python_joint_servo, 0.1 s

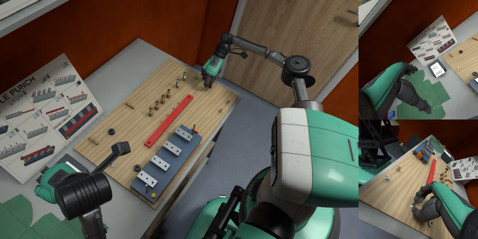R joints 109 67 -111 62 137 -86 -100, 503 -438 889, 0 1 -100, 1 100 1, 18, tips 15 31 124, 24 63 125, 6 65 124, -10 40 65, -21 39 59. L joints 104 60 -41 96 75 -110 26, 491 338 1221, 0 0 -100, -100 0 0, 96, tips 15 12 123, 21 -106 124, 4 -106 125, -13 -107 122, -28 -104 102. Torso joints 206. Base. Camera 228 393 1813, 25 -50 -83, -83 -55 8
right.servo_j([1.906, 1.170, -1.943, 1.084, 2.383, -1.501, -1.752])
right.gripper.move(0.018)
right.move_thumb(0.015, 0.031, 0.124)
right.move_index(0.024, 0.063, 0.125)
right.move_middle(0.006, 0.065, 0.124)
right.move_ring(-0.010, 0.040, 0.065)
right.move_little(-0.021, 0.039, 0.059)
left.servo_j([1.812, 1.049, -0.714, 1.673, 1.316, -1.928, 0.457])
left.gripper.move(0.096)
left.move_thumb(0.015, 0.012, 0.123)
left.move_index(0.021, -0.106, 0.124)
left.move_middle(0.004, -0.106, 0.125)
left.move_ring(-0.013, -0.107, 0.122)
left.move_little(-0.028, -0.104, 0.102)
torso.move(0.206)
base.move(0.000, 0.000, 0.000)

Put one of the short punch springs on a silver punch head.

right.servo_j([1.881, 1.163, -1.941, 1.077, 2.388, -1.485, -1.766])
right.gripper.move(0.023)
right.move_thumb(0.015, 0.027, 0.125)
right.move_index(0.024, 0.066, 0.125)
right.move_middle(0.006, 0.066, 0.126)
right.move_little(-0.022, 0.040, 0.059)
